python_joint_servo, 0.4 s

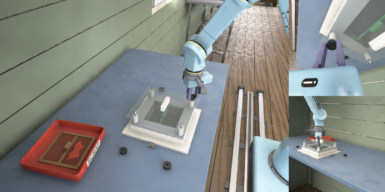R joints 25 25 4 124 -12 36 16, 433 -149 98, -1 1 -100, 70 71 0, 25. Torso joints 488. Base. Camera 337 546 585, 31 -75 -58, -92 -38 0
arm.servo_j([0.439, 0.443, 0.068, 2.169, -0.208, 0.633, 0.274])
arm.gripper.move(0.025)
torso.move(0.488)
base.move(0.000, 0.000, 0.000)

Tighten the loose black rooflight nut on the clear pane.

arm.servo_j([0.234, 0.463, -0.211, 2.143, 0.017, 0.648, 0.993])
arm.gripper.move(0.000)
